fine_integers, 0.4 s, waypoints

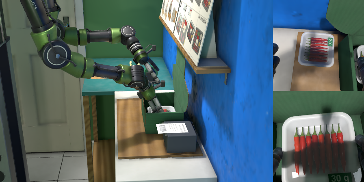R 585 3 62, 51 0 -86, -1 -100 0, 118, tips 0 -68 146, 12 67 147, -12 67 147. L 584 192 165, 61 -2 -79, -4 -100 0, 126, tips 0 75 145, 12 -74 147, -12 -73 147. Base. Camera 395 -1361 724, 6 92 -38, 100 -6 0
58526,315,6167,-30277,92,-8357,11758,0,-6754,14587,1152,6746,14683,-1151,6681,14699,58419,19242,16504,29618,-551,10113,12610,0,7496,14542,1152,-7366,14656,-1151,-7349,14665,0,0,0

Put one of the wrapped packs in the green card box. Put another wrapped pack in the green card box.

58498,287,6144,-30278,73,-8348,10296,0,-5954,14787,1152,5946,14883,-1151,6082,14899,58730,20155,14546,29666,-550,9975,12610,0,7462,14545,1151,-7300,14670,-1152,-7344,14670,15,2,1
